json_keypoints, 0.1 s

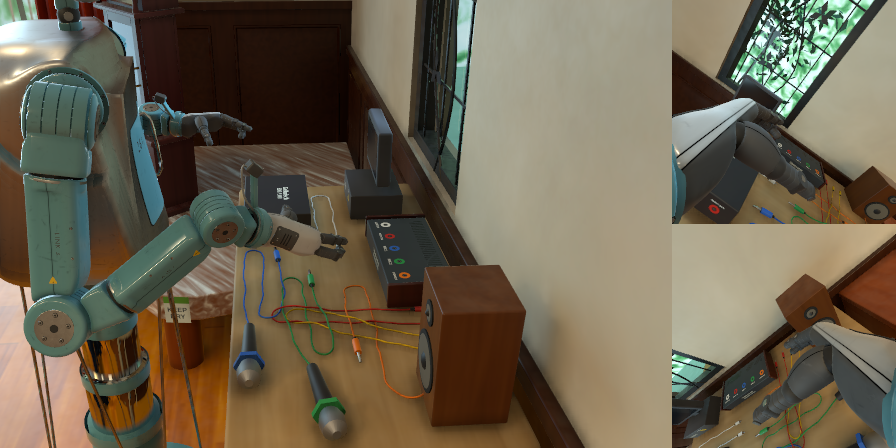R 411 -204 324, 42 86 -30, 76 -51 -41, 96, tips 15 -12 123, 21 106 124, 4 106 125. L 297 370 300, 51 -84 -20, -86 -51 -5, 91, tips 15 12 123, 19 -105 124, 4 -83 122. Base. Camera 232 -1222 862, 19 87 -46, 98 -21 1
{"right": {"points": [360.7, -306.7, 360.5, 366.7, -174.2, 347.5, 454.4, -233.6, 300.3], "thumb": [15.0, -12.0, 123.1], "index": [21.2, 105.6, 124.3], "middle": [4.0, 106.3, 125.3]}, "left": {"points": [236.6, 470.4, 323.4, 249.7, 341.6, 296.9, 345.2, 397.8, 302.9], "thumb": [15.1, 12.0, 123.1], "index": [19.2, -105.5, 124.2], "middle": [3.9, -82.5, 122.2]}, "base": [0.0, 0.0, 0.000]}

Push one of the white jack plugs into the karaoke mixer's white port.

{"left": {"points": [236.6, 470.4, 323.4, 258.3, 346.7, 297.4, 336.4, 392.7, 302.3], "thumb": [15.1, 11.9, 123.1], "index": [15.7, -105.6, 124.2], "middle": [5.9, -42.6, 79.2]}}
